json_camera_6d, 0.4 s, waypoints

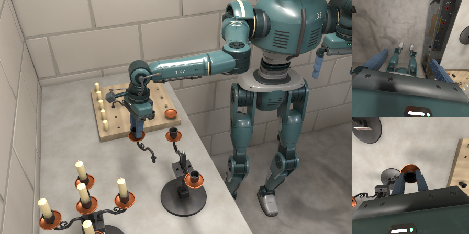R -129 45 1046, -12 83 54, -51 -52 68, 28. L 486 -136 984, 2 78 63, -99 8 -7, 110. Base. Camera 1780, -2 -78 -63
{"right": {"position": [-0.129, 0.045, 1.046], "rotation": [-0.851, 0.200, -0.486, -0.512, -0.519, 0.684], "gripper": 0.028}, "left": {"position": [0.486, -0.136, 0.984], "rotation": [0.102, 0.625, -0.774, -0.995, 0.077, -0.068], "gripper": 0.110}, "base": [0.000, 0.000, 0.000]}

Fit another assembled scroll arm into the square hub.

{"right": {"position": [-0.090, 0.077, 0.950], "rotation": [-0.235, 0.472, -0.850, -0.972, -0.125, 0.200], "gripper": 0.000}, "left": {"position": [0.486, -0.136, 0.984], "rotation": [0.102, 0.626, -0.774, -0.995, 0.077, -0.068], "gripper": 0.110}, "base": [0.000, 0.000, 0.000]}
